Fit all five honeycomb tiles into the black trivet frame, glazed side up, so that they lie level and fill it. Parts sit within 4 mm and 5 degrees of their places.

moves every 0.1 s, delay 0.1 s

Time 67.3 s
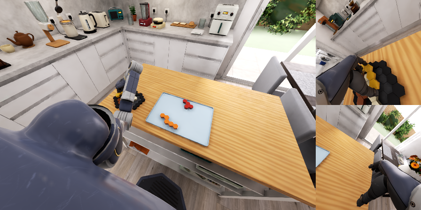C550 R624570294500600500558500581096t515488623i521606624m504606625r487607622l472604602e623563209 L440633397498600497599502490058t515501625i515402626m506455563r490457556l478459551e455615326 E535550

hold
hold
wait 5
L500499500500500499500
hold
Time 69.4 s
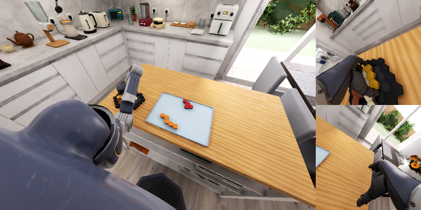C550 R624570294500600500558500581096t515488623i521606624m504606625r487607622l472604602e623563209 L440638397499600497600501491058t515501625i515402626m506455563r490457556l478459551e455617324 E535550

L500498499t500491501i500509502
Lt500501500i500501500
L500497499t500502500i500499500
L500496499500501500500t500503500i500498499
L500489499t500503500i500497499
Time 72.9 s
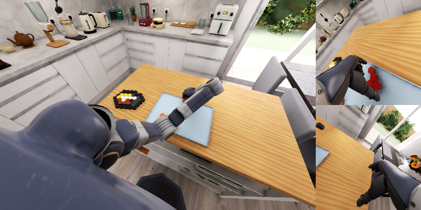C550 R624571293500600500558500581096t515488623i521606624m504606625r487607622l472604602e623563209 L552632375500600501552501415071t515512623i515395624m506456574r490460566l479461559e505611312 E535550

hold
hold
L499504500
L499510500
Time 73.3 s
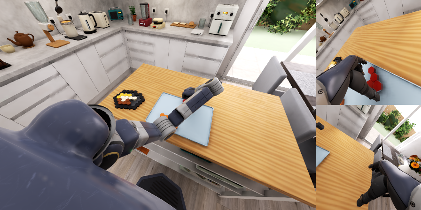C550 R624571293500600500558500581096t515488623i521606624m504606625r487607622l472604602e623563209 L552632375500600501552501415071t515512623i515395624m506456574r490460566l479461559e505611312 E535550

L498512499
L498511499
L499508500
L499505500
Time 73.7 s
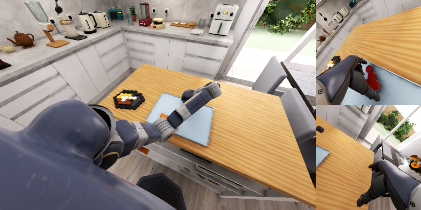C550 R624571293500600500558500581096t515488623i521606624m504606625r487607622l472604602e623563209 L552637375499600501552501415071t515512623i515395624m506456574r490460566l479461559e504612311 E535550

hold
hold
L499500500
hold
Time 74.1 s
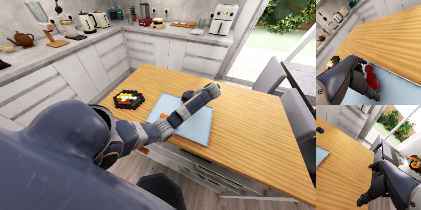C550 R624571293500600500558500581096t515488623i521606624m504606625r487607622l472604602e623563209 L552638375500600501552501415071t515512623i515395624m506456574r490460566l479461559e504613311 E535550

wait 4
L498499499
hold
hold
L499499500
hold
Lt500492501i500503501
L499500500i500504501
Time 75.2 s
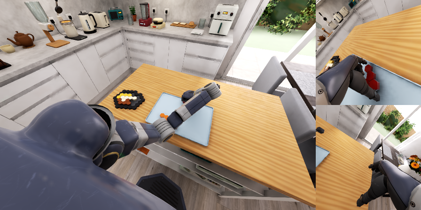C550 R624571293500600500558500581096t515488623i521606624m504606625r487607622l472604602e623563209 L552638375500600501552501415071t515511623i515395624m506456574r490460566l479461559e504613310 E535550

Lt500492501i500506502
Lt500495500i500507501
Lt500495500i500506500
Lt500498500i500501500
